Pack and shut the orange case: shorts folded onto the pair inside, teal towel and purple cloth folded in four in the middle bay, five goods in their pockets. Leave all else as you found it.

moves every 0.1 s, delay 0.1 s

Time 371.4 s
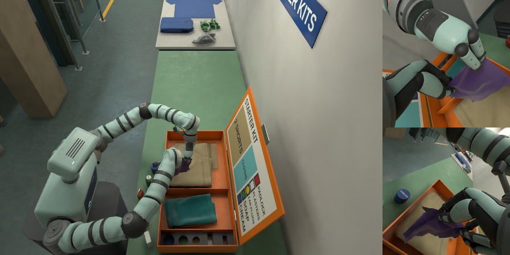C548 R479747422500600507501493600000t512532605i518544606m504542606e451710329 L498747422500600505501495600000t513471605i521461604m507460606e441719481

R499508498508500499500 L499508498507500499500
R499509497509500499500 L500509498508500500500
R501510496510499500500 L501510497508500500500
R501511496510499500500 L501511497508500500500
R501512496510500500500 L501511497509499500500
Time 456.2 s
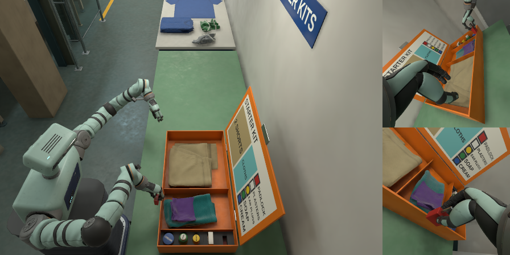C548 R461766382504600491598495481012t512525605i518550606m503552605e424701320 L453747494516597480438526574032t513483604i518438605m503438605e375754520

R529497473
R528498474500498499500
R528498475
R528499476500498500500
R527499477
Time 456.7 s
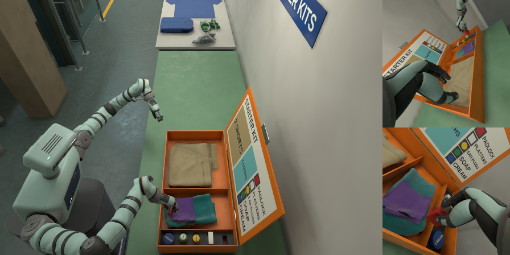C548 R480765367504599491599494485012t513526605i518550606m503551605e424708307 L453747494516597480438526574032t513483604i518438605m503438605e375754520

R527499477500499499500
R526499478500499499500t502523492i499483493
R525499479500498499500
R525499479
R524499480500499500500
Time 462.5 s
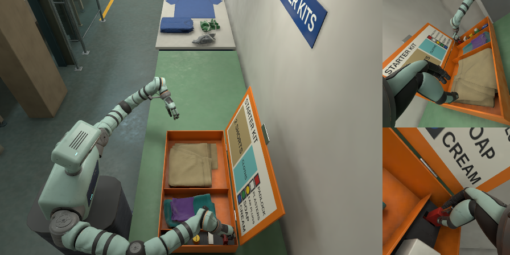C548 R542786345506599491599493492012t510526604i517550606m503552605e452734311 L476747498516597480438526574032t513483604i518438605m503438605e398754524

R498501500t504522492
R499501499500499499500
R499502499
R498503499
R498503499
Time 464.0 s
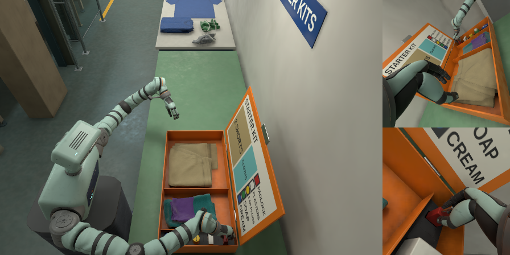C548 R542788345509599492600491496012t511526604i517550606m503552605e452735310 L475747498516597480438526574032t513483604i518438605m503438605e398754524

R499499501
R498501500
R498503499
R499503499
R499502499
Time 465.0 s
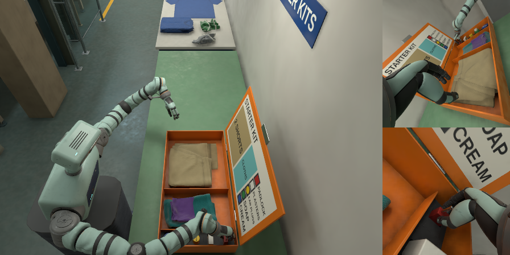C548 R543792345509599492600491496012t511526604i517550606m503552605e452737311 L476747498516597480438526574032t513483604i518438605m503438605e398754524

R499502499
R499502499
R498502499
R498502500
hold
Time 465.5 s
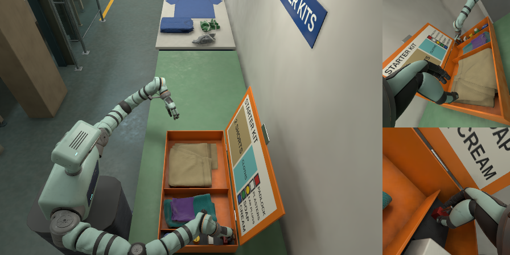C548 R543794345509599492600491496012t512525605i517550606m503552605e452739311 L476747498516597480438526574032t513483604i518438605m503438605e398754524

R498499499
hold
hold
Rt502516495i500488495m501496498
Rt501505499i500496499m500499500
Rt500499500i500501500m500501500
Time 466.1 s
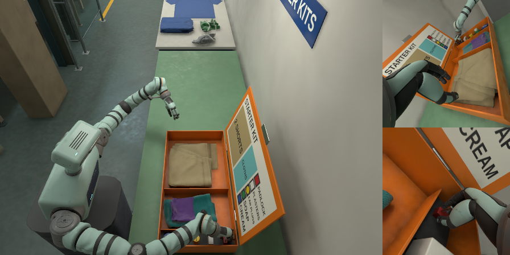C548 R542795345509599492600491496013t512525605i517550606m503552605e452739311 L476747498516597480438526574032t513483604i518438605m503438605e398754524

Rt500499500i499502500m500501500
Rt500499500i500502500m500502500
Rt500498500i500502500m500503500
Rt500495500i500507500m500506500
Rt501496499i500506499m500505500
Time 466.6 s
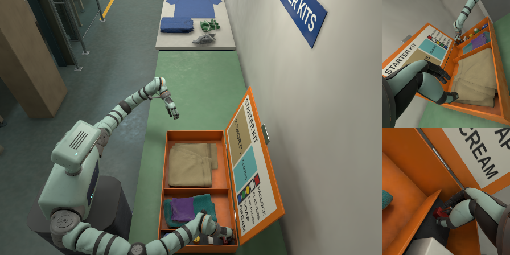C548 R542795345509599492600491496018t512523605i517553606m503554605e452739311 L476747498516597480438526574032t513483604i518438605m503438605e398754524

Rt501498499
Ri501501499m500504500
Rt500501500m500505500
R499499499
R498498499m501506501
R499498499m501506501
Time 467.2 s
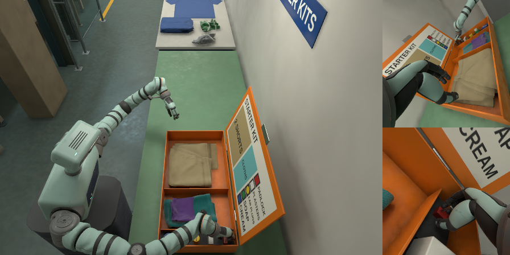C548 R542795345509599492600491496024t513520604i518558605m503557604e452739311 L475747498516597480438526574032t513483604i518438605m503438605e398754524

hold
hold
R500490499m500505501
R500482499
R500476499
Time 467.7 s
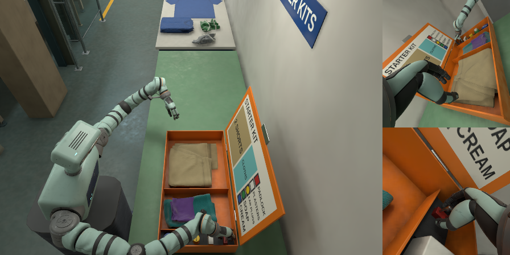C548 R542793345509599492600491496025t513520604i518558605m504558605e452738311 L475747498516597480438526574032t513483604i518438605m503438605e398754524

R500474499
R498474498501499499500m500502500
R495473497503499496500m500497499
R491473496504500494500m500496499
R489475495504500494500e492487484
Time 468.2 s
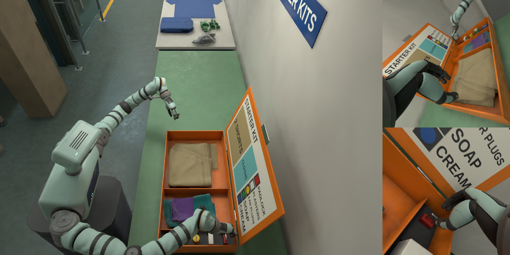C548 R541779345513599494599487497026t513520604i518558605m504561605e450732307 L476747498516597480438526574032t513483604i518438605m503438605e398754524

R489478496503500495500m500498500
R490483496503500496500
R494490497
hold
hold
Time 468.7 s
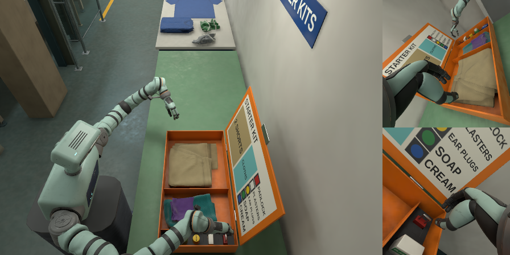C548 R537771343520598499598480496025t513520604i518558605m504558605e446727299 L475747498516597480438526574032t513483604i518438605m503438605e398754524

hold
hold
Re502515500
R499498500e503529500
Re502535501
Re502536504
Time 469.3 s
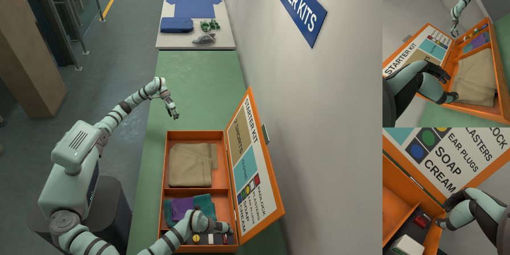C548 R537771343520598499598480496025t513520604i518558605m504558605e446733298 L475747498516597480438526574032t513483604i518438605m503438605e398754524

Re502536507
Re502536511
Re502536515
Re501534518
Re501533522
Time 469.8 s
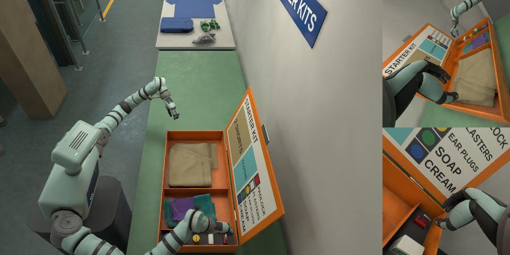C548 R538771343520598499598480496025t513520604i518558605m504558605e447752302 L475747498516597480438526574032t513483604i518438605m503438605e398754524

R499498499e501531526
Re500528530
Re500524532
Re500520534
R498497498502500499500t500494500i500506500m500506500e499514527
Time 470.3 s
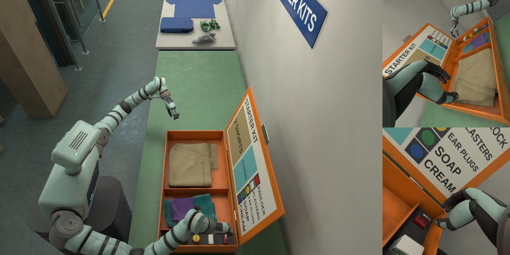C548 R538771343520598500598480496025t513520604i518558605m504558605e447768316 L476747498516597480438526574032t513483604i518438605m503438605e398754524

R497494497505501498500t500490500i500511500m500510500e498507512
R496492496508502498500t500490500
R496491495510502498500
R497491494511501498500
R498491494511501498500
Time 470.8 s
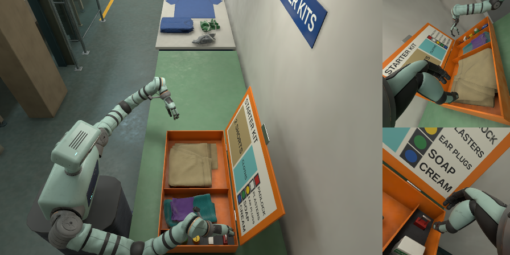C548 R537769342522597511597479492044t512511604i518568605m504568605e446774322 L475747498516597480438525574032t513483604i518438605m503438605e398754524

R497490494512502497500
R497490493513502497500
R498490492513502498500
R498490492514502498500
R498490492514502497500
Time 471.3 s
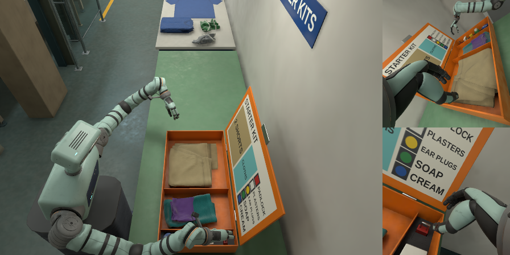C548 R536765340526592530596478484046t512510604i518569605m504568605e444775320 L475747498516597480438526574032t513483604i518438605m503438605e398754524

R498490492514502497500
R498490492515503498500
R499490491515505499500
R500489490514506500500
R501490490514506501500
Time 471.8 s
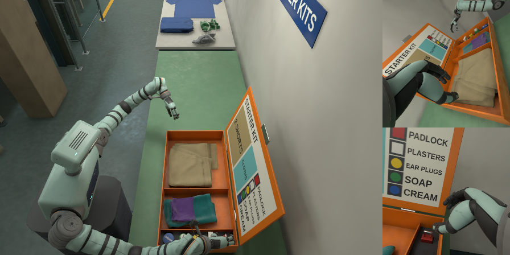C548 R536759336532578554594481472046t512510604i518569605m504568605e443777319 L475747498516597480438526574032t513483604i518438605m503438605e398754524

R502490490515506501500
R504490489515507501500
R505490489514507501500
R506490489514507501500
R507490490514507501500
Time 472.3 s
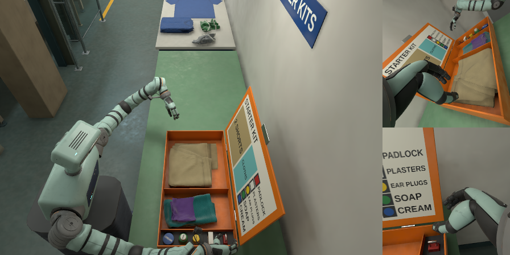C548 R538754331537563568590492458046t512510604i518569605m504568605e444776320 L476747498516597480438526574032t513483604i518438605m503438605e398754524

R508490491514506501500
R509489492513506500500
R510488494513507501500
R510488496512506501500
R511488498511505499500
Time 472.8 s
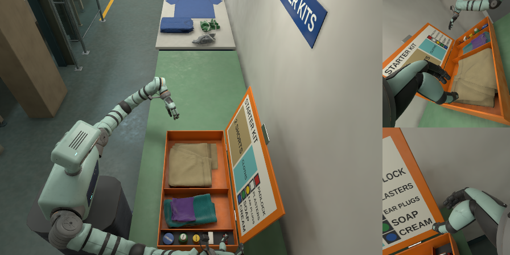C548 R545748327546542578584508446046t512510604i518569605m504568605e446772321 L476747498516597480438526574032t513483604i518438605m503438605e398754524

R515487499511504498500
R521486499510503498500
R526484500508503498500
R529484501508502497500
R527486500507502497500
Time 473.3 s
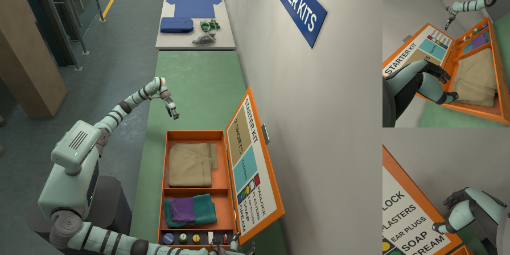C548 R556740327552525582580518443046t512510604i518569605m504568605e451761322 L476747498516597480438525574032t513483604i518438605m503438605e398754524

R519490500505502498500
R514491500503502499500
R514491499503501499500
R507494500502501499500e499441492
R498497501e497474497
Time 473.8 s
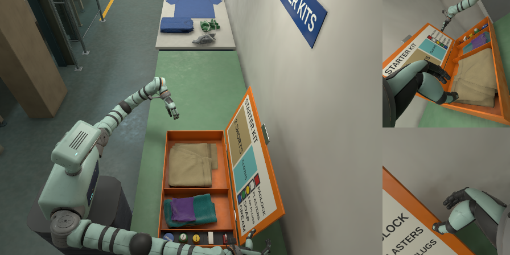C548 R569735328554515583580521444046t512510604i518569605m504568605e454736320 L476747498516597480438525574032t513483604i518438605m503438605e398754524

R496498500e500495500
Re500500501
hold
hold
hold
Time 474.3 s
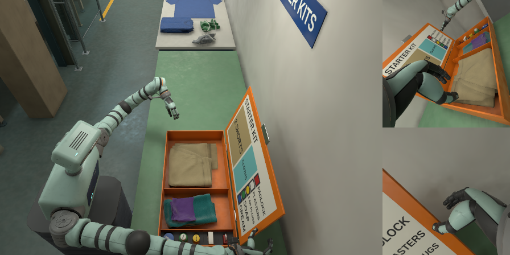C548 R569734328555515582580521443046t512510604i518569605m504568605e453728319 L476747498516597480438525574032t513483604i518438605m503438605e398754524

hold
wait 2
R496499499e500507501
Re500507501
hold
hold
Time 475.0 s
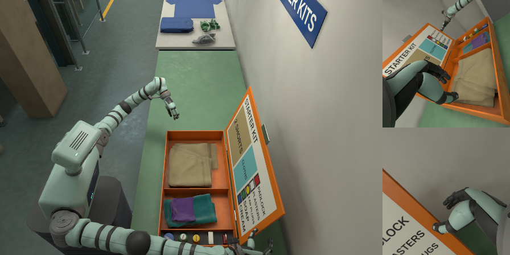C548 R569734328555515582580521443046t512510604i518569605m504568605e454730319 L476747498516597480438526574032t513483604i518438605m503438605e398754524

R495498500t500504500i500497500m500497500
R496498502t500506500i500491500m500495500e500509503
R496499504i500495500e502517506
R496500505t500505500i500495500m500495500
R495499506501500500500t500504500i500496500m500495500
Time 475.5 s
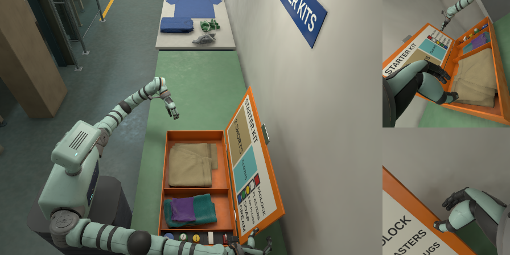C548 R569734329555515582580521443036t513514604i518563605m504564605e454733320 L475747498516597480438526574032t513483604i518438605m503438605e398754524

R495499506t500504500m500495500
R496499505t500501500i500499500m500499500
R496498505t500505500i500497500m500499500
R496498505t500501500i500499500
R496499505t500504499i500497499m500498499
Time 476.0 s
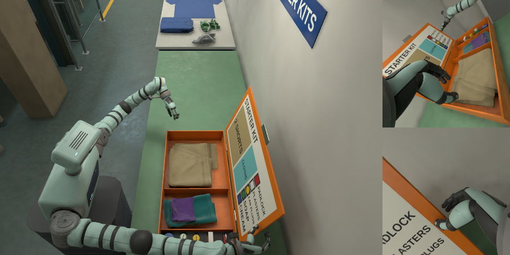C548 R569734332555515582580521443027t513519604i518559605m504560605e455739323 L476747498516597480438526574032t513483604i518438605m503438605e398754524

R496499505t500499500i500501500m500499500
R496499505t500499500i500501500
R497499505t500499501
R497498505
R496498505
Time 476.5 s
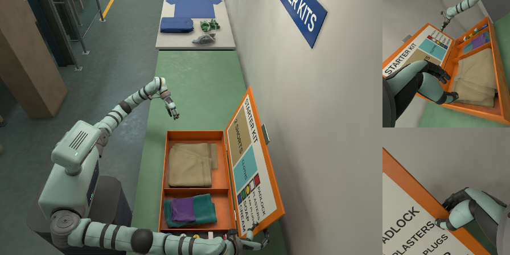C548 R569734335555515582580521443026t513520605i518559605m504559605e455741325 L476747498516597480438526574032t513483604i518438605m503438605e398754524

R496499505
R497498505
R497498505
R497498505
R497499504
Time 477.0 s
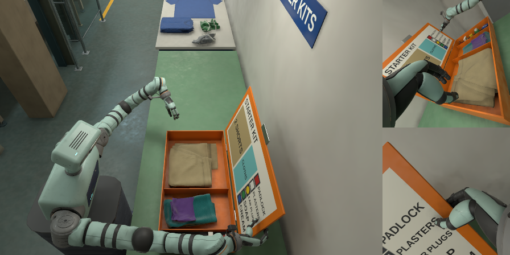C548 R569734339555515582580521443026t513520605i518559605m504559605e455743327 L476747498516597480438526574032t513483604i518438605m503438605e398754524

R497498502
hold
hold
R496499499
R495498499500500499500
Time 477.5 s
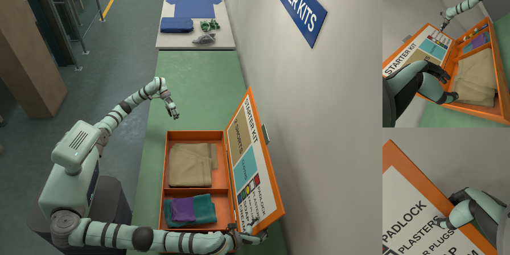C548 R569734340555515582580521443026t513520605i518559605m504559605e455743328 L476747498516597480438526574032t513483604i518438605m503438605e398754524

R494498499500500498500
R493498499500500497500
R492498499500500496500
R492498499501500496500
R491497499501500497500i500498500
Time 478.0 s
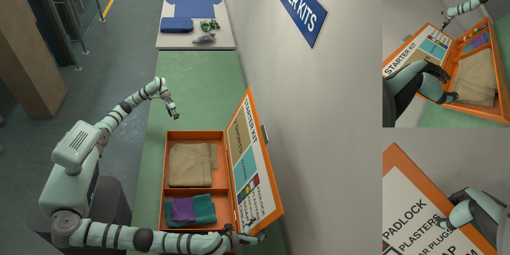C548 R567734340555512582581517443026t513520605i518560605m504559605e454750329 L476747498516597480438525574032t513483604i518438605m503438605e398754524

R491497499500500497500
R491497499500500496500i499497500
R492497499500500496500
R493498499500500497500
R493498499500500497500
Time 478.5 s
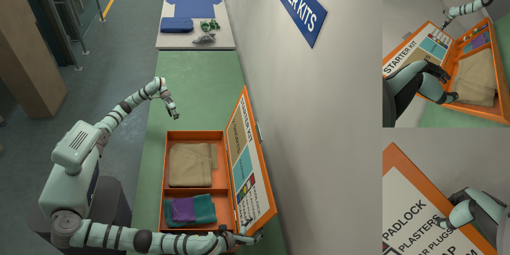C548 R564733339556509582581512443026t513520605i517559605m504559605e453757329 L476747498516597480438525574032t513483604i518438605m503438605e398754524

R494498499500500497500i500498500
R495498499
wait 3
Ri501498500
hold
R499498500
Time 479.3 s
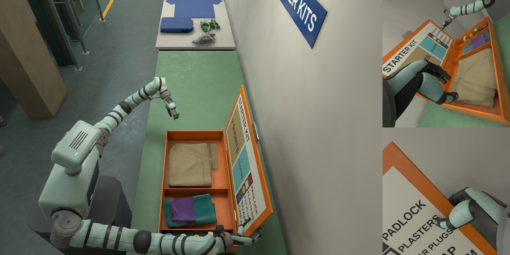C548 R562733339556507582582510443026t513520605i518558606m504559605e452760330 L476747498516597480438525574032t513483604i518438605m503438605e398754524

hold
hold
R496494499499500500500
R494491499497499499500
R493490499497499499500i499499499
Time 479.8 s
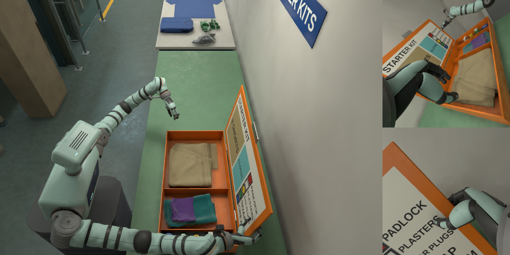C548 R562732340556508582582509443025t513520605i518558606m504559605e452760330 L476747498516597480438525574032t513483604i518438605m503438605e398754524

R493490499496499500500i499500499
R492489499496499499500
R492489499496498499500
R491489500495498499500
R491488500495499499500
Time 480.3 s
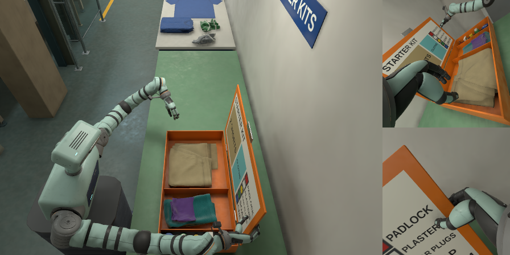C548 R559728339554513583583504445026t513520605i517558605m504559605e452759329 L476747498516597480438525574032t513483604i518438605m503438605e398754524

R490488499495499499500
R489489499494499499500i501500501
R489489499494499499500
R489488499495498499500
R489488499495498499500
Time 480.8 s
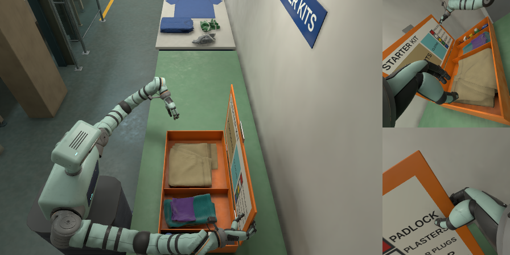C548 R554722340553522582585496447026t513520605i518559606m504559605e452759328 L475747498516597480438526574032t513483604i518438605m503438605e398754524

R489489499494499499500
R488489499494499499500
R488489499495499499500
R488490499495499499500
R488490499494499499500
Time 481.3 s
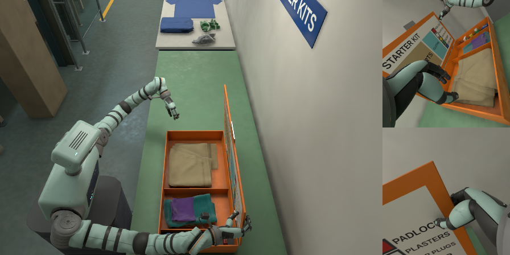C548 R548717340551530580585489449026t513520605i518558606m504559605e452758327 L475747498516597480438526574032t513483604i518438605m503438605e398754524

R488490499494500499500
R488491499495500499500t500501499
R488492499495499499500
R488492499495499499500t501501499
R489492499496500499500
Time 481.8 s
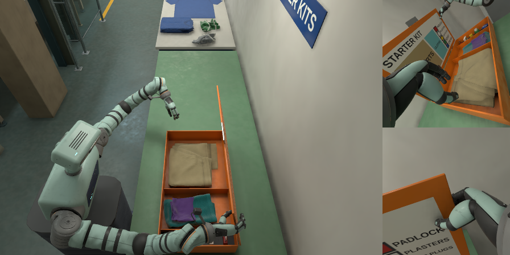C548 R542713340551537577586482452026t512519604i518558606m504559605e452758326 L475747498516597480438526574032t513483604i518438605m503438605e398754524

R489493499496500500500
R490493499496500500500t501502500
R490493499496500499500t501502500
R490494499497500499500
R492495499497500499500t501502500
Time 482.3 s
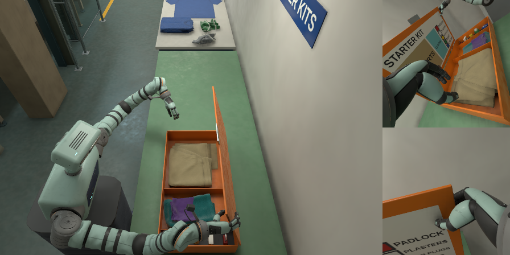C548 R537710339552543574585477453026t512519604i518558606m504559605e452758325 L475747498516597480438526574032t513483604i518438605m503438605e398754524

R495497500t501503500
hold
R499498499t502503500
hold
L499497498t500503500i500497500m500497500
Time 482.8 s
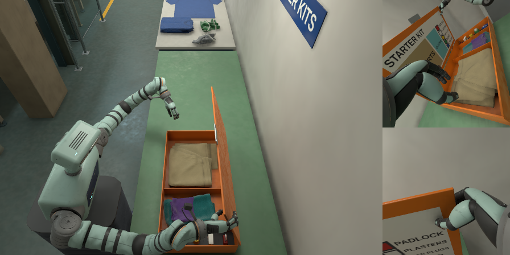C548 R535710339553544573585476453025t512520605i518558606m504559605e452758325 L475747498516597480438526574032t513483604i518438605m503438605e398754524

L500491494499498499500t500506500i500494500m500494500
L501484490499496498500
L502480487499496498500
Rt501501500 L503479486498496497500
L503479486497495497500
